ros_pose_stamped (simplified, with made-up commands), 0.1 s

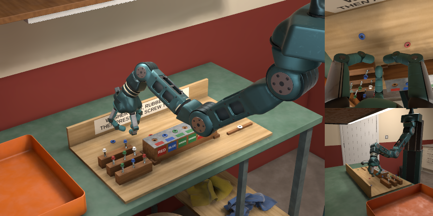R 637 -84 71, -2 0 -100, -92 -39 1, 24, tips 0 -21 137, 17 10 136, -17 10 137. Base. Camera -156 1149 987, 41 -77 -49, -88 -47 -1
pose: {position: {x: 0.6367, y: -0.0839, z: 0.0713}, orientation: {x: 0.835, y: -0.550, z: -0.007, w: 0.004}}
gripper: {position: 0.0238}
thumb: {thumb_x: 0.0000, thumb_y: -0.0205, thumb_z: 0.1366}
index: {index_x: 0.0173, index_y: 0.0100, index_z: 0.1365}
middle: {middle_x: -0.0174, middle_y: 0.0101, middle_z: 0.1366}
base: {forward: 0.0000, left: 0.0000, turn_left: 0.000}

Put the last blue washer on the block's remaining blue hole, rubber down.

pose: {position: {x: 0.6825, y: -0.0759, z: 0.0532}, orientation: {x: 0.833, y: -0.553, z: 0.000, w: 0.002}}
gripper: {position: 0.0239}
thumb: {thumb_x: 0.0000, thumb_y: -0.0204, thumb_z: 0.1361}
index: {index_x: 0.0174, index_y: 0.0097, index_z: 0.1361}
middle: {middle_x: -0.0173, middle_y: 0.0101, middle_z: 0.1367}
